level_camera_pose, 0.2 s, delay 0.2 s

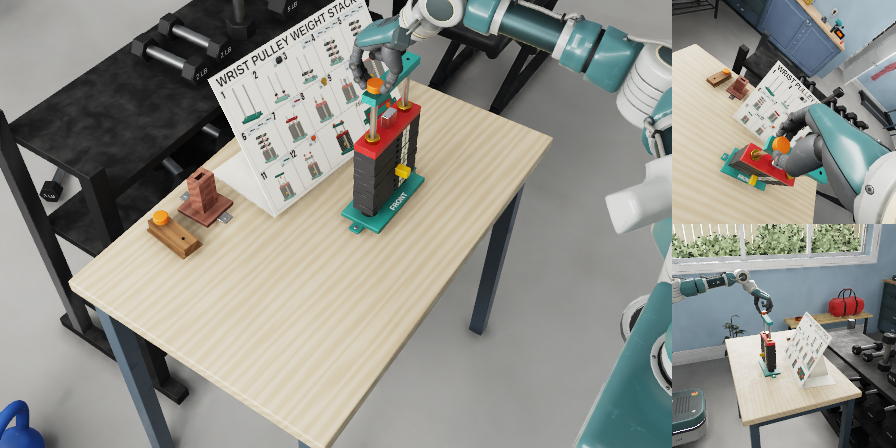R 67 781 1010, 0 100 0, -83 0 56, 20, tips 16 31 123, 24 65 124, 6 67 125, -10 40 63, -21 39 57. Base. Camera 1108, 0 75 67, 100 0 0
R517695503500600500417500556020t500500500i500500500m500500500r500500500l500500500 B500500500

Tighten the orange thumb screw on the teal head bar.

R517695503500600500417500556004t502527489i497486496m499483494r500500495l500501497
